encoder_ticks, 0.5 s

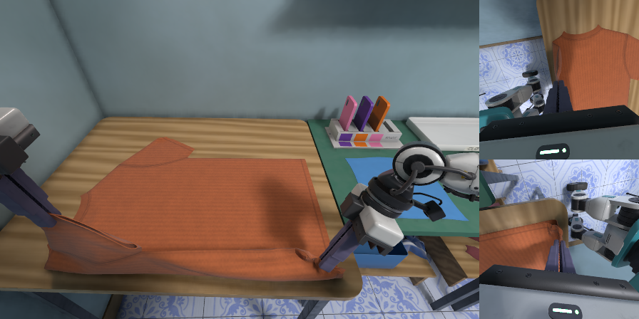R joints 86 57 -100 111 -74 69 -26, 364 -169 862, -21 36 -91, -93 22 30, 4. L joints 81 75 -59 126 99 -107 142, 348 322 1019, 5 0 -100, 100 0 5, 3. Torso joints 356. Base. Head 2 42. Camera 153 3 1332, 74 3 -67, 4 -100 0
3021,2696,908,3314,1209,2832,1755,4,2964,2896,1381,3483,3175,826,3666,3,356,0,0,2048,2074,2527

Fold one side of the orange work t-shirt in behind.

3023,2703,908,3330,1199,2829,1754,1,2957,2922,1385,3513,3186,835,3672,0,356,0,0,2048,2074,2527
